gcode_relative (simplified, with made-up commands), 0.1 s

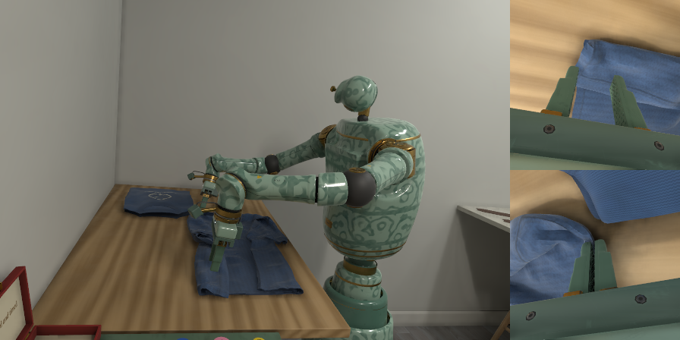R 601 -243 823, 24 37 -90, -2 -92 -39, 3. L 616 362 889, 14 -9 -99, -2 -100 8, 38. Base. Camera 750 1290 1319, -22 -96 -19, -97 20 11

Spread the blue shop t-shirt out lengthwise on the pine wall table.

T1 G91 G1 X0.0 Y0.0 Z0.0 A0.0 B0.0 C0.0 S2.1
T2 G91 G1 X-8.6 Y0.2 Z-1.6 A0.3 B0.4 C0.0 S34.9
